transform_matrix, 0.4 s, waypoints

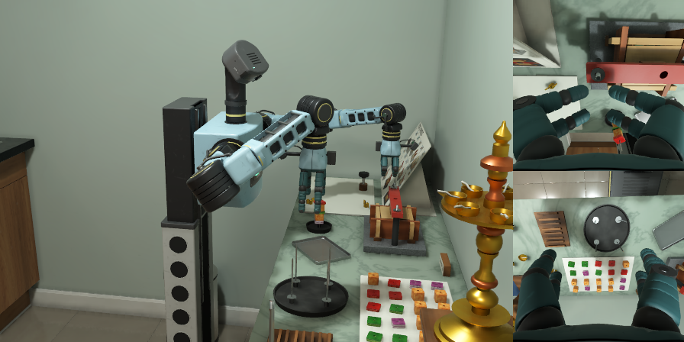R 319 -328 294, 0 0 -100, 0 100 0, 112, tips 19 -66 131, 19 66 131, -19 66 131, -19 -66 131. L 524 272 178, 0 0 -100, 2 -100 0, 22, tips 19 19 109, 19 -19 109, -19 -19 109, -19 19 109. Base. Camera 441 -1689 776, -18 94 -29, 98 19 0
right matrix: -1.000 0.000 -0.002 0.319 0.000 1.000 0.001 -0.328 0.002 0.001 -1.000 0.294; gripper: 0.112; thumb: 0.019 -0.066 0.131; index: 0.019 0.066 0.131; middle: -0.019 0.066 0.131; ring: -0.019 -0.066 0.131
left matrix: 1.000 0.018 0.004 0.524 0.018 -1.000 -0.004 0.272 0.004 0.004 -1.000 0.178; gripper: 0.022; thumb: 0.019 0.019 0.109; index: 0.019 -0.019 0.109; middle: -0.019 -0.019 0.109; ring: -0.019 0.019 0.109
base: 0.000 0.000 0.000

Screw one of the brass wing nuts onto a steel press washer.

left matrix: 1.000 0.019 0.001 0.525 0.019 -1.000 -0.003 0.272 0.001 0.003 -1.000 0.183; gripper: 0.027; thumb: 0.019 0.023 0.115; index: 0.019 -0.023 0.115; middle: -0.019 -0.024 0.115; ring: -0.019 0.024 0.115
